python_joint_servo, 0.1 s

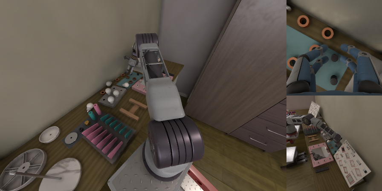R joints 36 68 49 26 61 0, 1000 -381 41, 29 26 -92, 67 -74 0, 32, tips 18 -24 147, 18 24 147, -18 24 146, -18 -24 146. Torso joints 318. Base. Camera 296 132 571, 49 -50 -72, -71 -70 0
arm.servo_j([0.624, 1.180, 0.848, 0.446, 1.068, 0.003])
arm.gripper.move(0.032)
arm.move_thumb(0.018, -0.024, 0.147)
arm.move_index(0.018, 0.024, 0.147)
arm.move_middle(-0.018, 0.024, 0.146)
arm.move_ring(-0.018, -0.024, 0.146)
torso.move(0.318)
base.move(0.000, 0.000, 0.000)

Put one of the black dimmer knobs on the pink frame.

arm.servo_j([0.625, 1.198, 0.842, 0.449, 1.058, -0.004])
